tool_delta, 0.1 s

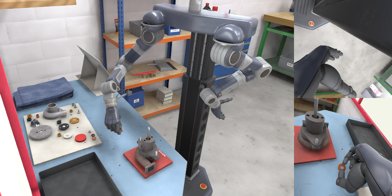R -115 778 980, 24 97 -4, 0 -4 -100, 8, tips 18 30 107, 18 62 108, 6 45 64, -10 42 57, -22 41 52. L 489 739 1194, 90 14 42, 23 -96 -17, 96, tips 15 12 123, 21 -106 124, 4 -106 125, -13 -107 122, -28 -104 102. Base. Camera 869, 2 50 86, 100 -3 0

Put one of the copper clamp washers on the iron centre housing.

R545523504500500502492t500502498i500496498m500500500r500499501l501500500 L500500500500500500500 B500500500
